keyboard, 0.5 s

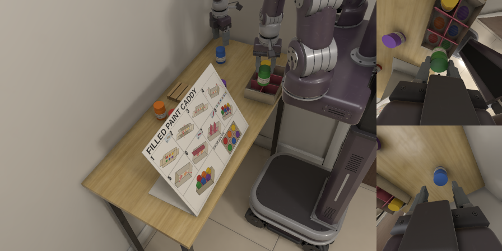R 60 846 1229, 1 100 0, -53 1 85, 62. L 210 810 965, -1 100 0, 97 1 -23, 42. Base. Camera 969, -8 75 65, 99 10 0

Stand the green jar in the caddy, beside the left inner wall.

R> a1 w1 L> d22 f4 s2 x10
